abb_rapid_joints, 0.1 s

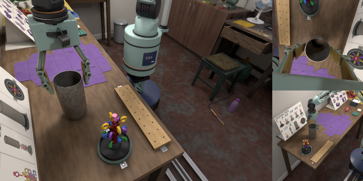R joints 54 36 92 0 52 -54, 512 -657 168, 0 1 -100, 0 -100 -1, 115. Torso joints 33. Base. Camera 1030 -699 579, -61 42 -67, 49 87 8
MoveAbsJ [53.8,36.0,92.0,0.1,52.4,-53.7], vmax, fine, tool0;
g_MoveTo 114.6;
Set_torso [33.0];
Set_base [0.0,0.0,0.0];

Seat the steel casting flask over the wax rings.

MoveAbsJ [53.8,35.9,92.4,0.2,51.6,-53.7], vmax, fine, tool0;
